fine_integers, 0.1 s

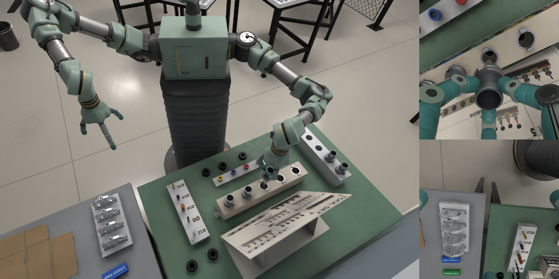R 397 -336 318, 0 0 -100, 0 100 0, 142, tips 0 -82 147, 71 41 147, -71 41 147. L 523 287 211, 0 0 -100, -46 89 0, 25, tips 0 19 147, 17 -10 146, -19 -11 146. Base. Camera 980 32 1044, -59 2 -80, 3 100 1
39713,-33563,31819,-4,-31393,-24,14210,0,-8183,14668,7069,4080,14675,-7070,4080,14674,52250,28680,21097,7412,-30488,47,2475,0,1939,14668,1731,-1031,14613,-1851,-1111,14605,0,0,0

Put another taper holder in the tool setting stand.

39706,-33600,31807,-2,-31403,-27,14210,0,-8180,14669,7068,4079,14675,-7068,4079,14675,52305,28596,18665,7396,-30493,42,1023,0,-341,13473,-769,569,13013,649,589,12905,-9,6,-2
